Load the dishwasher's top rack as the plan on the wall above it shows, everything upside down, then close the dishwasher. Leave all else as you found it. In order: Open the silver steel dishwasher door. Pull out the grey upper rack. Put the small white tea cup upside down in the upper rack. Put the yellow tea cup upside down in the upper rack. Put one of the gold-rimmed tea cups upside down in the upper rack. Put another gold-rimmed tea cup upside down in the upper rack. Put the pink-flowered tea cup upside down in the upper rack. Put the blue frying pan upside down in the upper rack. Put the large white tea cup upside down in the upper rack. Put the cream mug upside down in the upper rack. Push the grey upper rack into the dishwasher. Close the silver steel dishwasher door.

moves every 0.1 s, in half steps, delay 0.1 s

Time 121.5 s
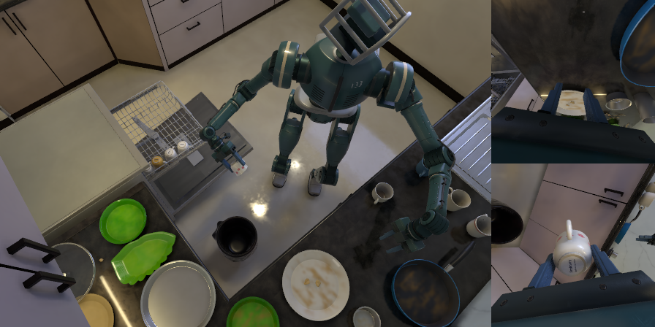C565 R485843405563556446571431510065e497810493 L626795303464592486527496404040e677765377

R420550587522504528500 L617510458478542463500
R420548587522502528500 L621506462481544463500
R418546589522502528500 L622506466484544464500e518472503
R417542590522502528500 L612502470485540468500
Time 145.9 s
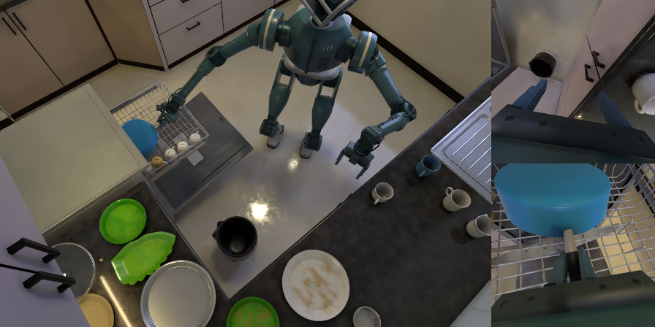C565 R372885492436574477442474577020e459813549 L605813388481596477576500435094e669790445

R506530503
R506526503
R504516501
R503508500501498499515
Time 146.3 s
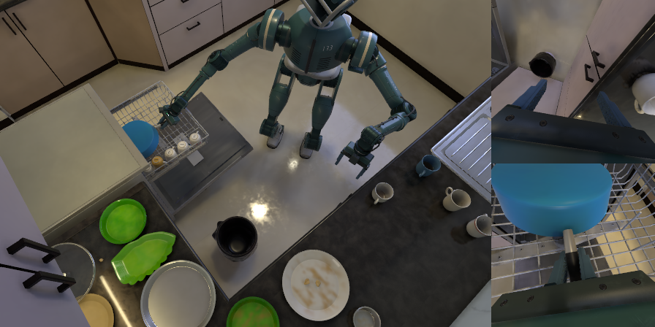C565 R373891493434571477443473578020e462816545 L605813388481596477576500435094e669790445

R503502500
hold
hold
hold
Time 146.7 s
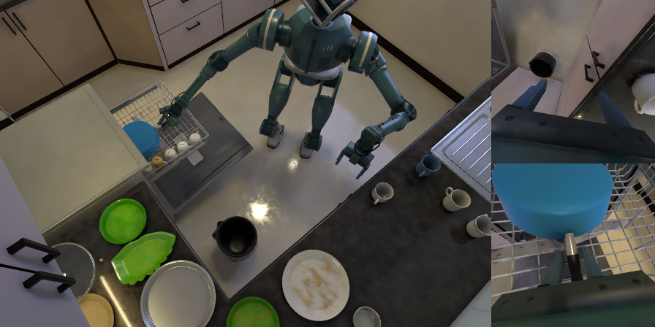C565 R373892492435572476443473577035e462816544 L605813388481596477576500435094e669790445

hold
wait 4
R499504501
hold
hold
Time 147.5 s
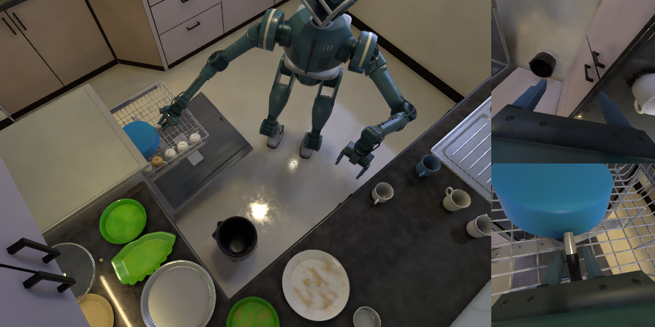C565 R373892493435572476442473577035e462816544 L605813388481596477576500435094e669790445

hold
R503494503
R506482503500498497500
R509466505501496499500e493490546
R516452507501496499500e491484557
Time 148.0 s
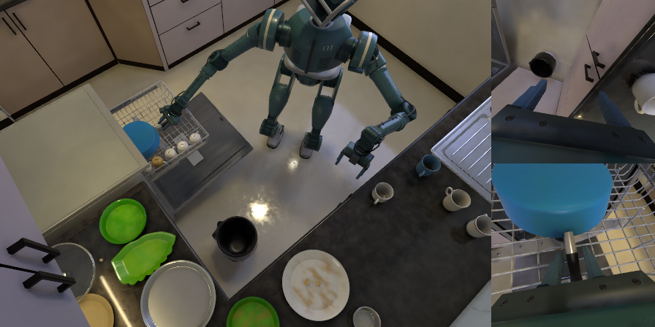C565 R374891493435572476442473577035e461815547 L605813388481596477576500435094e669790445

R524440503503496497500e487472564
R534430496503494497500e484462561
R548428484503494497500
R557428474503496494500
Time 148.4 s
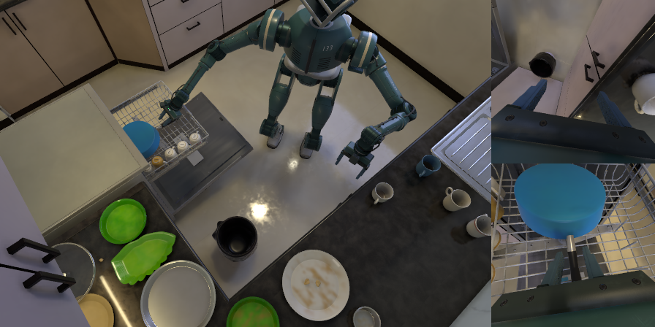C565 R379878493437573475439473574035e459810559 L605813388481596477576500435094e669790445

R558438467503500494500
R553448467504500496500
R540464475
R525476482
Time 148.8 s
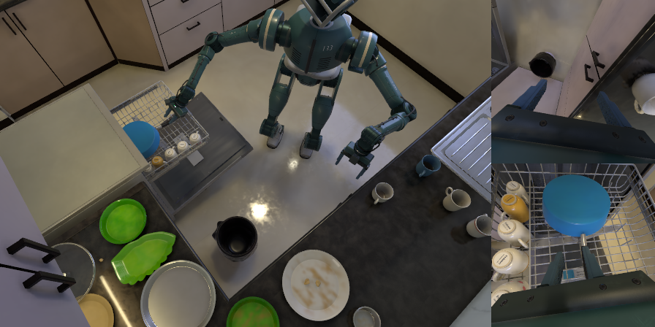C565 R390865487439576476437473573035e456803565 L605813388481596477576500435094e669790445

R514488491
hold
hold
hold
